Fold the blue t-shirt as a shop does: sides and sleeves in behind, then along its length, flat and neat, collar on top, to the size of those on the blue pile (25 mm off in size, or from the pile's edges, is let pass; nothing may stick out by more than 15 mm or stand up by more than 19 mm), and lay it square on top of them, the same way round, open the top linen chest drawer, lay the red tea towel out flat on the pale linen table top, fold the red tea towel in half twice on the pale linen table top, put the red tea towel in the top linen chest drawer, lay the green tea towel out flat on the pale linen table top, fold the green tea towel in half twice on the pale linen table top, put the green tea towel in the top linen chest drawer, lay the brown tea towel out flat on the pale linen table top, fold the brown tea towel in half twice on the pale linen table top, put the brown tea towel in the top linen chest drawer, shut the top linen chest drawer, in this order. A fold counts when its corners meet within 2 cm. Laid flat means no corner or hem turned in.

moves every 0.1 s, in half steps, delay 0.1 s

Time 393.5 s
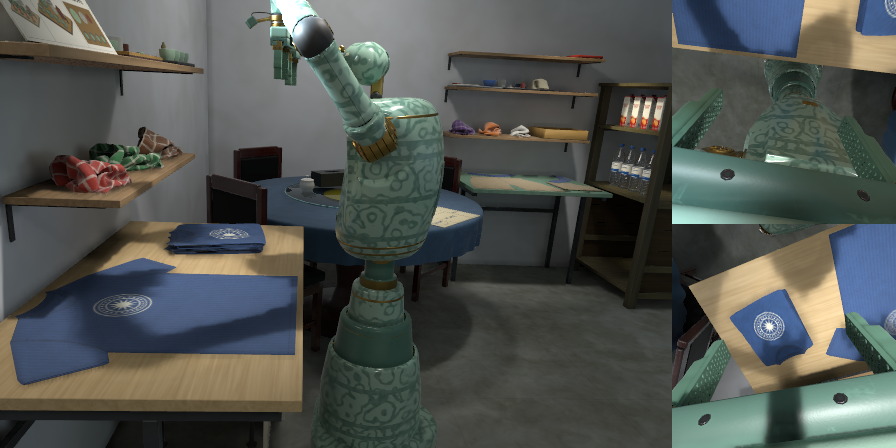C515 R462500681500600499494499400110e491474741 L461497617501600500506500600110e485473556

hold
B500502500
B500507501
L501500499 B500513502
B499520503
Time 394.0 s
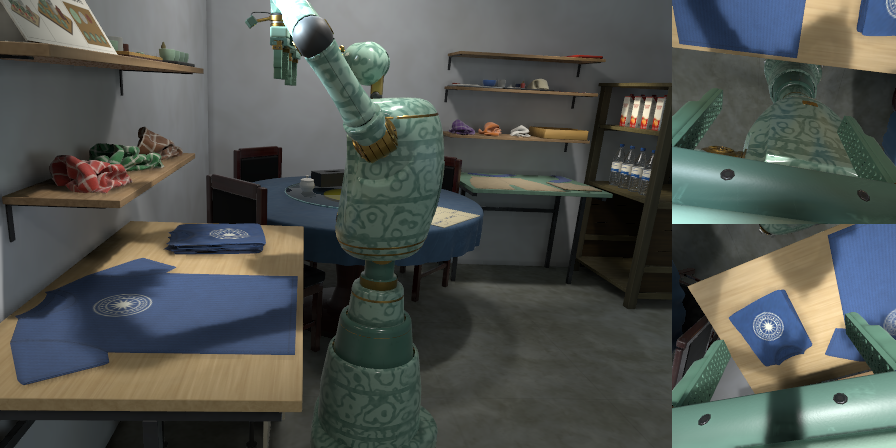C515 R462500679500600499494499400110e491474738 L461497614501600499506500600110e485473553

B499527504
B499534505
R503498497 B499539507
R501498496 B499543507
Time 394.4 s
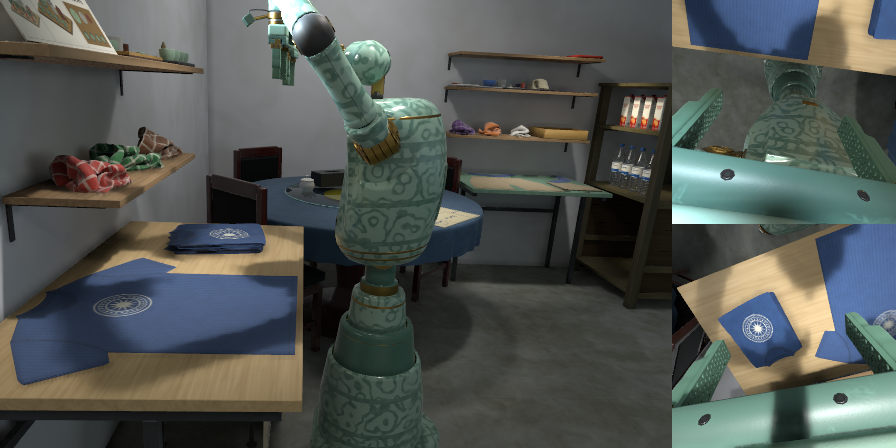C515 R461500663500600499495499400110e489474723 L461497599501600500505500600110e486473539

B498547507
B498551508
B498553509
B498555509
